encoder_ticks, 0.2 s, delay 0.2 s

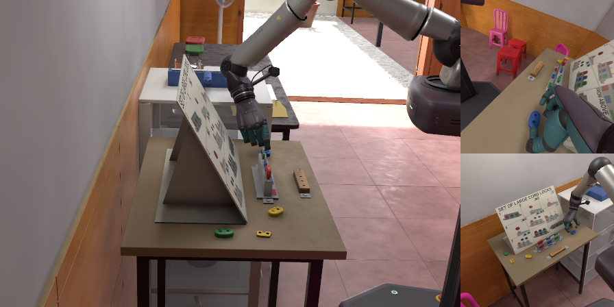R joints -1 67 -9 69 -144 -80 56, 510 40 803, -32 -10 -94, -29 96 0, 30, tips 16 16 107, 16 78 108, 6 44 74, -10 40 66, -22 39 59. Torso joints 696. Base. Camera 359 1542 1373, 15 -92 -37, -98 -18 4
2042,2815,1947,2837,409,1139,2685,30,16,16,107,16,78,108,6,44,74,-10,40,66,-22,39,59,696,0,0,2048

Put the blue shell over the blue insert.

2015,2847,1914,2792,412,1093,2686,30,16,16,107,16,79,108,6,44,75,-10,40,66,-21,39,59,695,0,0,2048
